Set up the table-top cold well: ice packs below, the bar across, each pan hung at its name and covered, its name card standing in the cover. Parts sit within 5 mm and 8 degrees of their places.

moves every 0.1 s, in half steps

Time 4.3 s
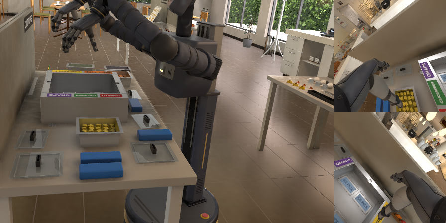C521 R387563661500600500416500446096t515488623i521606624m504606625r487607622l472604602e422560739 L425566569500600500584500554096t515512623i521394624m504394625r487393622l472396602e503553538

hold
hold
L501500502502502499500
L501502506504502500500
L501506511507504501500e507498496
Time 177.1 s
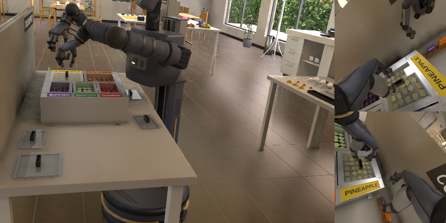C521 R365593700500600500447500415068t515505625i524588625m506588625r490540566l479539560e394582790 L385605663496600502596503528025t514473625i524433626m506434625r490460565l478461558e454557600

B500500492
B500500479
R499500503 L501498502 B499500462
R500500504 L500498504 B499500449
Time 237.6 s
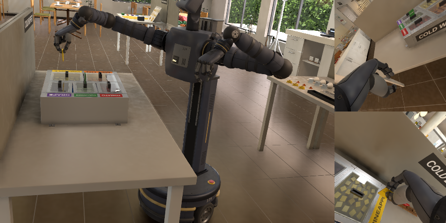C521 R377592677497600499403496475000t515541624i523555625m506555625r490542556l478541551e417558765 L549593604500600500587500549024t515473624i523433626m507434626r490460566l479461559e641579631

R557504403499500503500
R545518423
R526528456
R509530484
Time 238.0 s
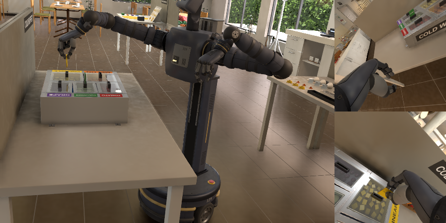C521 R385596663495600499403495475000t515541624i523555625m506555625r490542556l478541551e418557750 L549593604500600500587500549024t515473624i523433626m507434626r490460566l479461559e641579631

R502522499
R498512501
hold
R500502500
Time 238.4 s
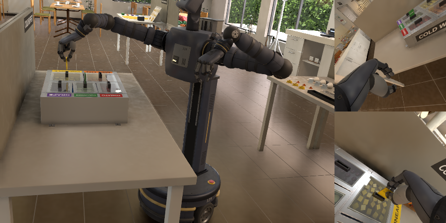C521 R385598662495600499403495475000t515541624i523555625m506555625r490542556l478541551e418558750 L549593604500600500587500549024t515473624i523433626m507434626r490460566l479461559e641579631

hold
hold
hold
R503506501497498504500
R504514500496498505500
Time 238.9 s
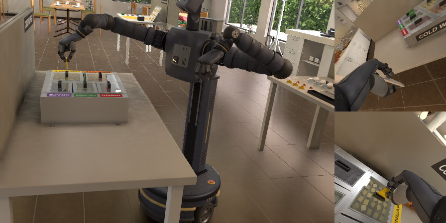C521 R385599662494600498404494474000t515541624i523555625m506555625r490542556l478541551e418559751 L549593604500600500587500549024t515473624i523433626m507434626r490460566l479461559e641579631

R503520501497498504500
R500522500
R500520500
R500518500t501512496r500501500
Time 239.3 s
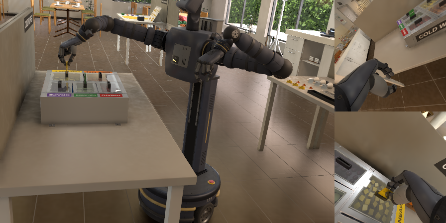C521 R385604662493600497404492474000t515541624i523555625m506555625r490542556l478541551e417561752 L549593604500600500587500549024t515473624i523433626m507434626r490460566l479461559e641579631

R500514500e501498497
R501510502
hold
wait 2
Rt500506498i499497499m500497498
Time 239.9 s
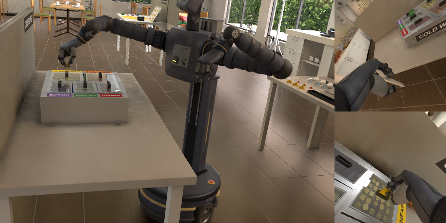C521 R385605663493600497404492474000t515540624i523555625m506555625r490543556l478541551e417561752 L549593604500600500587500549024t515473624i523433626m507434626r490460566l479461559e641580631

R500498500t500499500i500499500m500499500
Rt500498500i500502500m500502500
R500498500t500498500i500503500m500503500
R500498500t500497500i500504500m500504500
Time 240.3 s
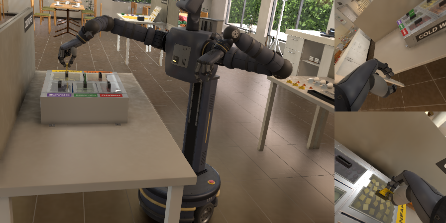C521 R385605663493600497404492474004t515538624i523557625m506557625r490543556l478541551e417561752 L549593604500600500587500549024t515473624i523433626m507434626r490460566l479461559e641580631

R500494500t500495500i500505500m500505500r500499502l500499501
R500478500t500495500i500503500r500500504l501497503
R497458504r500499504l501498505
R482446521i500501500r500497504
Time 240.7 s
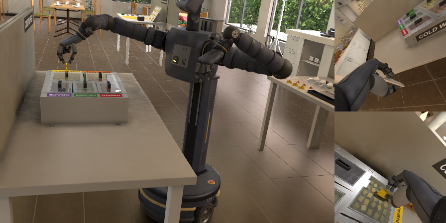C521 R385599663493600497404492474013t515533624i523561625m506561625r490542560l479539555e417559752 L549593604500600500587500549024t515473624i523433626m507434626r490460566l479461559e641580631

R462450543r500498504l500500502
R440484566499500503500r500499505l500500502
R423522585500500504500r500501503e492518575
R416548593500500504500r500500502l501500502e493526576
